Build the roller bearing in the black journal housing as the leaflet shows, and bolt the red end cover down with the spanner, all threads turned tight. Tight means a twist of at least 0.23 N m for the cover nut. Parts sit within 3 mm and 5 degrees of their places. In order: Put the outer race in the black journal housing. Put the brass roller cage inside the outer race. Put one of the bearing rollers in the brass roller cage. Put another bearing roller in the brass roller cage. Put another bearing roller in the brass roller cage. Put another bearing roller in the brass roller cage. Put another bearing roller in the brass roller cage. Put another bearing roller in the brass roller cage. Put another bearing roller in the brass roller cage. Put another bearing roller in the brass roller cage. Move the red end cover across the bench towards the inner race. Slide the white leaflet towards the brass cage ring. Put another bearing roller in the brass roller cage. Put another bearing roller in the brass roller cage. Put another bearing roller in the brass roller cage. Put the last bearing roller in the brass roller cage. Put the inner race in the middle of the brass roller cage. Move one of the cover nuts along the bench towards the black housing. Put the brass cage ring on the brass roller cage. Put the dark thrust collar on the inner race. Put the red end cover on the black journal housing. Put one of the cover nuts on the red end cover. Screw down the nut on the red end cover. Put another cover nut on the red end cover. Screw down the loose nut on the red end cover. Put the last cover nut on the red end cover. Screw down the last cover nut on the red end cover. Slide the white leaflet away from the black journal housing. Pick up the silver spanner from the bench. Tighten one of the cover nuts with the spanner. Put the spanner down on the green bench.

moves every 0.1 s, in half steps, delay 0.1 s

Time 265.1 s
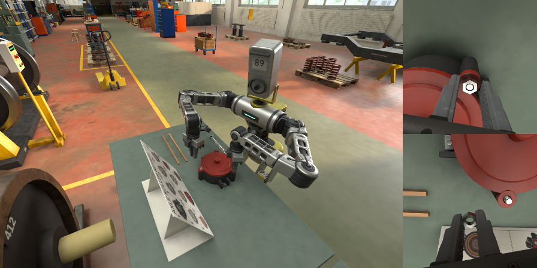C535 R490663434500600500567500426017e477613505 L542673420500600499519500402026e594629372

L500500500500382500500
L500500500500382500500
L500500500500382500500e501490497
L500500500500382500500
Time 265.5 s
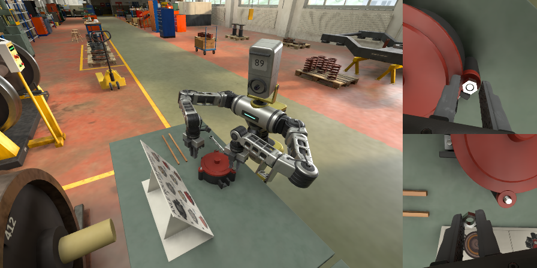C535 R490663434500600500567500426017e477613505 L542673420500600499589499454026e594628372

L500500500501382502500
L500500500501382502500
L500500500500382500500
L500500500500382500500
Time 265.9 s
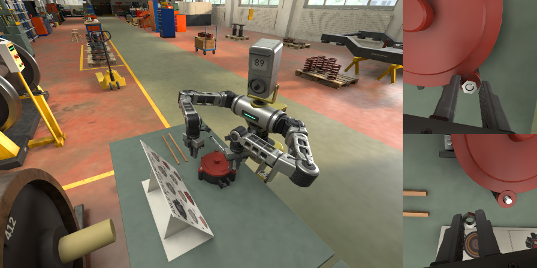C535 R490663434500600500567500426017e477613505 L542673420500600500591500541026e594627372

L500500500500382500500e504492498
L500500500500382500500
L500500500498382501500
L500500500498382501500
